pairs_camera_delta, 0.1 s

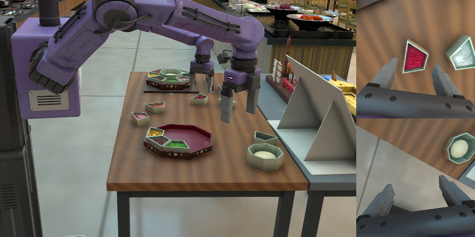R 163 -14 1066, -3 92 38, 74 -23 63, 94. L 102 -135 1765, -3 93 37, 90 19 -40, 73. Base. Camera 1413, 3 -93 -38

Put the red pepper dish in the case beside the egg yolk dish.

L: position x=+0 y=+11 z=+5 rotation rx=+0.0 ry=+0.5 rz=+0.2 | base forward=+0 left=+0 turn_left=+0.0
